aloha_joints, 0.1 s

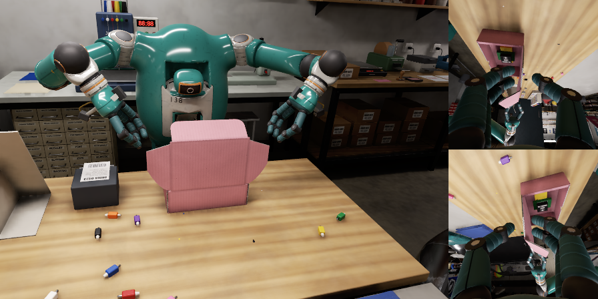R joints 72 53 -36 73 100 -89 -138, 566 -185 230, 7 56 -83, -99 17 3, 28, tips 0 -23 145, 12 22 146, -12 22 147. L joints 77 55 -47 67 109 -86 -148, 572 192 229, 3 -57 -82, 100 7 -1, 28, tips 0 23 145, 12 -22 146, -12 -22 147. Torso joints 486. Base. Camera 1342 -166 564, -87 23 -43, 23 97 5
[1.349, 0.965, -0.825, 1.177, 1.905, -1.499, -2.578, 0.22, 0.000, 0.023, 0.145, 0.012, -0.022, 0.146, -0.012, -0.022, 0.147, 1.252, 0.922, -0.633, 1.273, 1.746, -1.548, -2.400, 0.22, 0.000, -0.023, 0.145, 0.012, 0.022, 0.146, -0.012, 0.022, 0.147, 0.486, 0.000, 0.000, 0.000]

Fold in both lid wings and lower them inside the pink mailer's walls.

[1.332, 0.941, -0.862, 1.199, 1.895, -1.432, -2.590, 0.19, 0.000, 0.020, 0.144, 0.012, -0.020, 0.145, -0.012, -0.019, 0.146, 1.207, 0.904, -0.643, 1.327, 1.708, -1.482, -2.374, 0.21, 0.000, -0.022, 0.145, 0.012, 0.021, 0.146, -0.012, 0.021, 0.147, 0.486, 0.000, 0.000, 0.000]
